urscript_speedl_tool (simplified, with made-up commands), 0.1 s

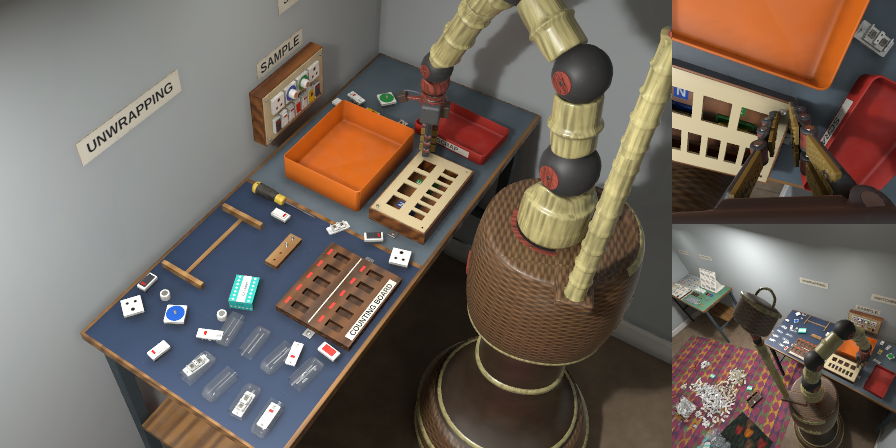R 253 1408 1532, 0 100 0, 23 0 97, 15. Base. Camera 1474, 0 75 66, 100 0 0

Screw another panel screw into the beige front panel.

speedl(in_tool([0.001, 0.010, 0.000, 0.01, 0.00, -2.08]), a=5)
rq_move(225)
set_base([0.000, 0.000, 0.00])
